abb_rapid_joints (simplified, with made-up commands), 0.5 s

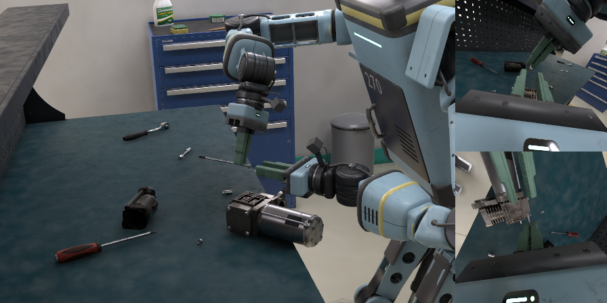R joints 105 23 -95 114 -113 68 -44, 442 14 169, 27 31 -91, 60 68 41, 3. L joints 32 47 -61 131 -52 -26 -96, 395 60 160, 74 -67 0, -67 -74 -1, 21. Torso joints 468. Base. Camera 655 1385 697, -13 -93 -34, -99 15 -5
T_ROB_R: MoveAbsJ [104.7,23.4,-94.5,113.6,-113.1,68.1,-44.2], v10, fine, tool0;
T_ROB_R: g_MoveTo 2.9;
T_ROB_L: MoveAbsJ [32.0,47.4,-61.0,130.8,-51.8,-26.4,-95.6], v10, fine, tool0;
T_ROB_L: g_MoveTo 20.6;
Set_torso [467.5];
Set_base [0.0,0.0,0.0];

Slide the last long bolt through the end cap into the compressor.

T_ROB_R: MoveAbsJ [104.7,23.5,-94.5,113.6,-113.1,68.0,-44.2], v10, fine, tool0;
T_ROB_R: g_MoveTo 0.0;
T_ROB_L: MoveAbsJ [33.6,45.5,-61.2,128.9,-50.9,-26.0,-95.9], v30, fine, tool0;
Set_base [0.0,-0.1,0.0];
